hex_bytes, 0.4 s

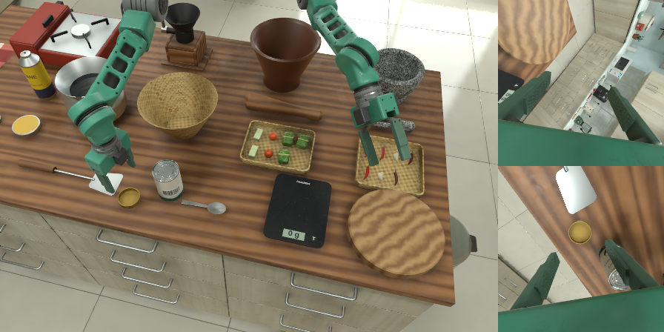R -340 897 615, 1 100 1, 44 -1 90, 83. L 331 744 566, 30 55 -78, 31 -83 -47, 104. Base. Camera 1019, 1 81 59, 100 -1 0

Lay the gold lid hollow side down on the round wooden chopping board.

8327DFA0880C7FA7A033B77385985F6757A7953000800800800
